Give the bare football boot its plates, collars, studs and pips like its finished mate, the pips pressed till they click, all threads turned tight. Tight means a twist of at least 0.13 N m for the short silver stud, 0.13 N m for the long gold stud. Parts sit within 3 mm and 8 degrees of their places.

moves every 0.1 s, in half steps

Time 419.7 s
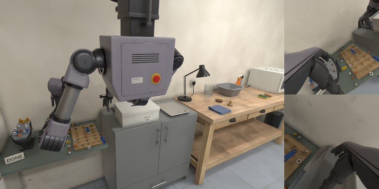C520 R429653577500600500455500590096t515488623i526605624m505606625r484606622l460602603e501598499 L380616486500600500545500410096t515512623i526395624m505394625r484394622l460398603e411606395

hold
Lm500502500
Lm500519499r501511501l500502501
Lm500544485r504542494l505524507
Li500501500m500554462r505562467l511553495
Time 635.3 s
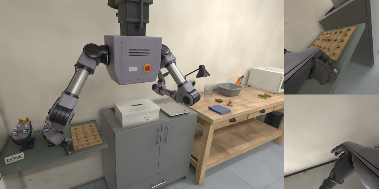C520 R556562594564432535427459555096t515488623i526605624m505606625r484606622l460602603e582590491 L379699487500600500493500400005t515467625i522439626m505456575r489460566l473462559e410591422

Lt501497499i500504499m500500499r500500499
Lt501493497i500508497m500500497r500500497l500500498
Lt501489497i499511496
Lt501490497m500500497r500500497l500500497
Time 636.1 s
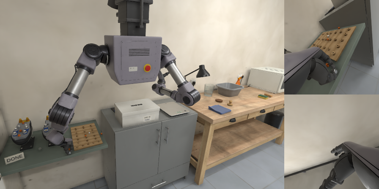C520 R556562594564432535427459555096t515488623i526605624m505606625r484606622l460602603e582590491 L379699487500600500493500400002t513466624i522441625m505456568r489460560l473462555e410591422

hold
L500498500t503490497m500500497r500499498l500499498
L500496500
L500492500m500500497r500499498l500499498
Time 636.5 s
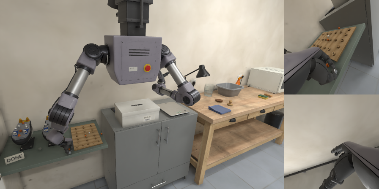C520 R556562594564432535427459555096t515488623i526605624m505606625r484606622l460602603e582590491 L379698487500600500493500400003t514466624i522441625m505456565r488458557l473461552e410590422

L500486500
L498472504
L497452514503500500500t503490497m500499499l500499499
L501428521500506497500
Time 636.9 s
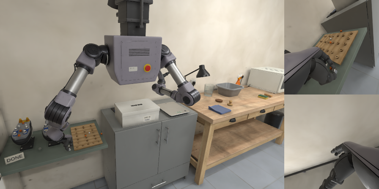C520 R556562594564432535427459555096t515488623i526605624m505606625r484606622l460602603e582590491 L379690489500600501493501400003t514466624i522441625m505455563r488458556l472460551e408586418

L509404524492518494500
L508404509479532495500
L500424483465542498500
L482448459456546500500
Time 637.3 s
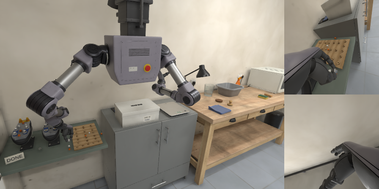C520 R556562594564432535427459555096t515488623i526605624m505606625r484606622l460602603e582590491 L379672488500598482469483407003t514466624i522441625m505455562r488458556l472460551e395573414

L463462444450548503500
L442466439452552502500
L428462445456554498500
L416454459466556491500
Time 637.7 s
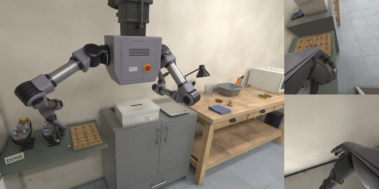C520 R556562594564432535427459555096t515488623i526605624m505606625r484606622l460602603e582590491 L366664475487588454438456435003t514466624i522441625m505455562r488458556l472460551e380565421

L410444478478560480500
L416442508499556470500
L428446538521548464500
L441452560538542464500
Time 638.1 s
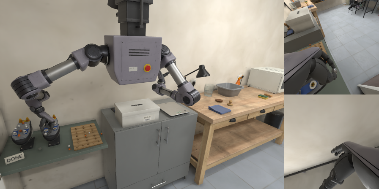C520 R556562594564432535427459555096t515488623i526605624m505606625r484606622l460602603e582590491 L350652479489592463410475463003t514466624i522441625m505455562r488458556l472460551e369561431

L453464573547534468500
L460478571550524477500
L469496557543516487500t504489497r500499500
L477510536530510494500
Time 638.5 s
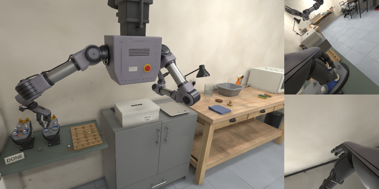C520 R556562594564432535427459555096t515488623i526605624m505606625r484606622l460602603e582590491 L342649494500600497403499475003t515466624i522441625m505455562r488457556l472460551e367567439

L487518518516504499500
L493516504
L497508500501500501500
hold
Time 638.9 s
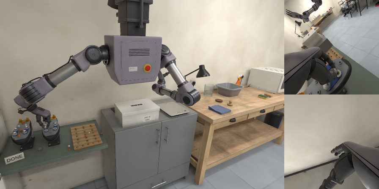C520 R556562594564432535427459555096t515488623i526605624m505606625r484606622l460602603e582590491 L341652495500600501403500476003t516466624i522440625m505455562r488457556l472460551e369571441

hold
hold
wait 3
L499508499506500500500
L499514499510500499500
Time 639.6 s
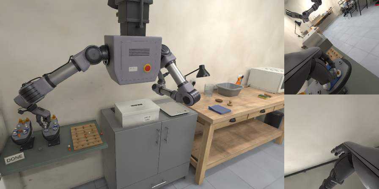C520 R556562594564432535427459555096t515488623i526605624m505606625r484606622l460602603e582590491 L341652495500600503403500476003t516466624i522440625m505455562r488457556l472460551e369571441

L501514499509500497500
L501510501t501489497
L500508500
L500508500
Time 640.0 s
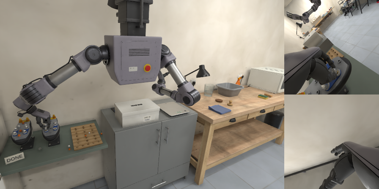C520 R556562594564432535427459555096t515488623i526605624m505606625r484606622l460602603e582590491 L341655495501600507403502476003t514466624i522440625m505455562r488457556l472460551e370573442

L500506500
L500506500
hold
hold
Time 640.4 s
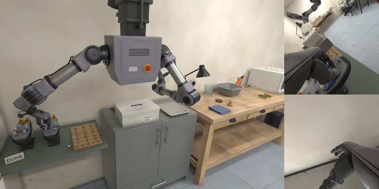C520 R556562594564432535427459555096t515488623i526605624m505606625r484606622l460602603e582590491 L341656495501600506403502476003t514466624i522440625m505455562r488457556l472460551e370574442

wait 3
Lt502495499i500505499
Lt501500500i500501500
Lt500501500i500499500
hold
Lt500501500i500499500
Lt500501500i500499500
Lt500505500i500495500m500500501
Lt501508500i501492500m500501505r500502504l500501504
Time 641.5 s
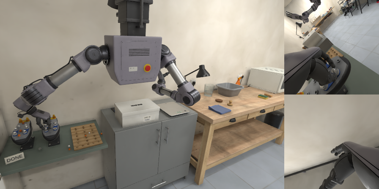C520 R556562594564432535427459555096t515488623i526605624m505606625r484606622l460602603e582590491 L341656495501600506403502476010t514470624i522436625m505455563r488457556l472460551e370574442

Lm500502507r500501505l501503505
Li500498500m500502508r500501505l501502506
Lt500501500m500500506r500501505l500501505
Lm500499504r500501504
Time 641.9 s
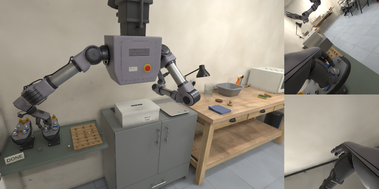C520 R556562594564432535427459555096t515488623i526605624m505606625r484606622l460602603e582590491 L341656495501600507403502476016t515475624i522432625m505457572r489459563l473463558e370574442

Lr500501504
L500498500m500500501r500501502l500500501
L500494500m500500501
L500490500
